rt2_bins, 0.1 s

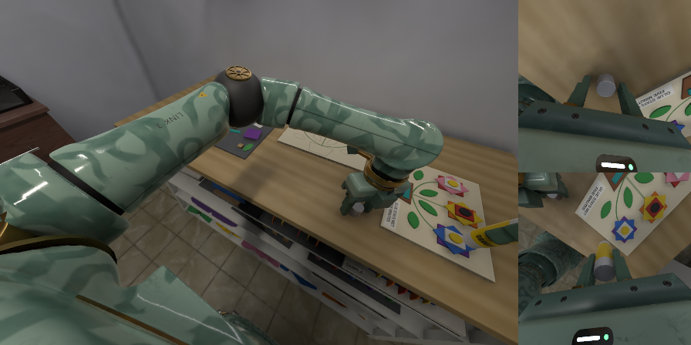R 497 -227 154, 13 6 -99, 76 -65 6, 29. L 524 -51 20, 1 -1 -100, 61 -79 1, 50. Base. Head 32 49. Camera 205 41 414, 56 35 -75, 52 -85 0

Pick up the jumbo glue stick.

0 128 128 128 128 128 128 211 128 129 134 128 128 128 139 128 128 128 128 128
